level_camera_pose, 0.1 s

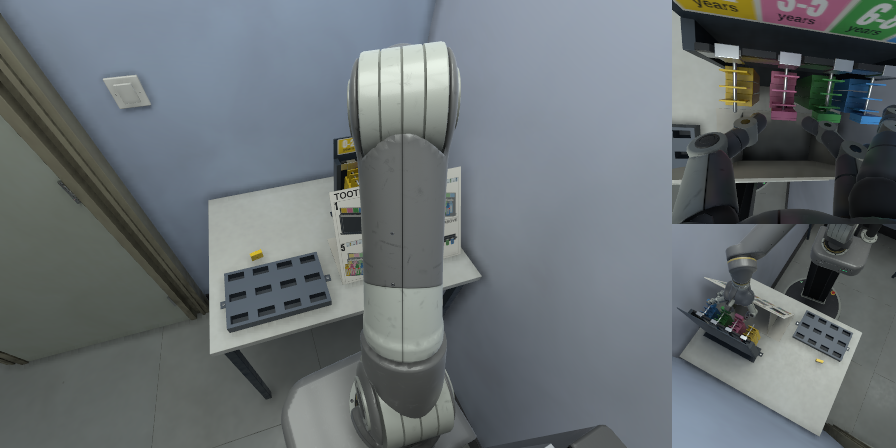R 145 568 718, 2 96 28, 94 -11 31, 47, tips 0 -36 176, 30 125 157, 0 35 178, -30 120 161. Base. Head -23 49. Camera 819, 0 75 66, 100 0 0
R536642429502596528594489531047t500500500i500500500m500500500r500500500 B500500500 E500500

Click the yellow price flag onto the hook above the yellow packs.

R531639427501596527594490534048r500503497 E501500
